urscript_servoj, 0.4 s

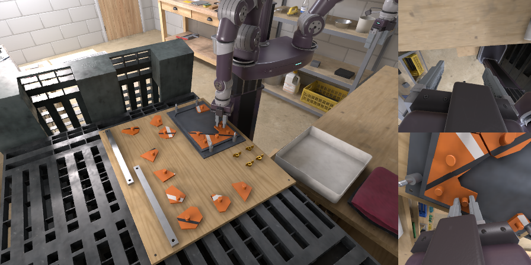R joints 62 -7 95 92 96 1 -110, 146 -345 944, 1 0 -100, -74 -67 -1, 23. L joints 64 27 -13 122 0 44 -64, 219 508 1206, 0 0 -100, 0 -100 0, 94. Torso joints 887. Base. Camera 918 -840 1672, -68 33 -65, 45 89 -1
servoj([1.0836, -0.1262, 1.6618, 1.6032, 1.6765, 0.0097, -1.9229]) # right
rq_move(193) # right
servoj([1.1163, 0.4655, -0.2247, 2.1260, -0.0006, 0.7739, -1.1157]) # left
rq_move(0) # left
set_torso([0.887])
set_base([0.000, 0.000, 0.0000])

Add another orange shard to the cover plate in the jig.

servoj([1.0719, -0.0463, 1.3232, 1.8646, 1.6472, 0.0562, -1.8820]) # right
servoj([1.1149, 0.4643, -0.2248, 2.1270, -0.0011, 0.7738, -1.1139]) # left
set_base([0.000, 0.000, 0.0001])
